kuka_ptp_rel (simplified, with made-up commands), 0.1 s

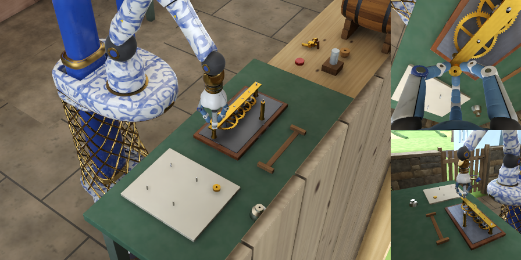R joints -13 21 -12 119 7 41 -13, 447 20 916, -1 1 -100, 99 16 -1, 20, tips 0 -19 145, 15 8 145, -15 9 145. Torso joints 531. Base. Camera 1177 -971 2094, -45 55 -70, 79 61 -4

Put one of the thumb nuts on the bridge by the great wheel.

PTP_REL {A1 0.09, A2 0.23, A3 0.06, A4 0.07, A5 0.09, A6 -0.30, A7 -0.12}
GRIP(5.1)
